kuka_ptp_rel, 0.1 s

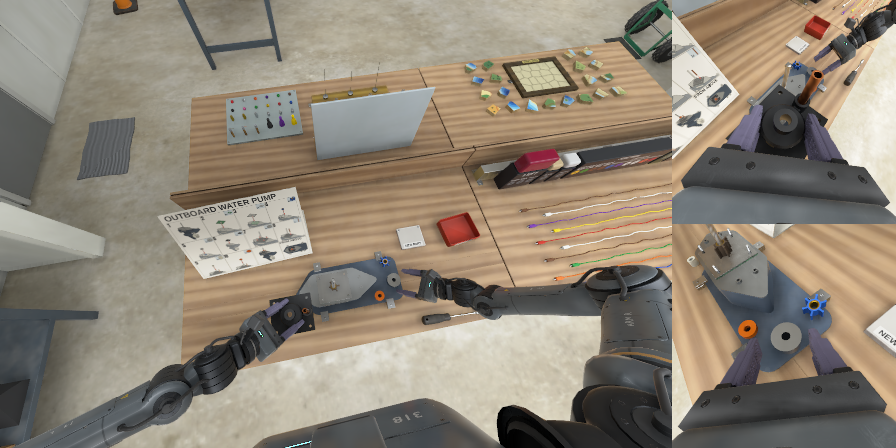R joints 36 59 -120 84 27 15 -132, 288 -279 62, 39 65 -65, 86 -51 0, 67. L joints 17 71 -83 135 4 -22 -147, 249 105 272, 37 -67 -64, -88 -48 0, 59. Torso joints 659. Base. Head -12 69. Camera 215 -11 967, 35 -7 -93, -20 -98 0

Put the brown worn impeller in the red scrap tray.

R: PTP_REL {A1 0.56, A2 0.15, A3 0.07, A4 2.68, A5 -0.78, A6 -2.24, A7 -0.94}
R: GRIP(50.7)
L: PTP_REL {A1 -0.04, A2 -0.09, A3 -0.03, A4 -0.01, A5 0.06, A6 -0.05, A7 -0.06}
L: GRIP(48.9)
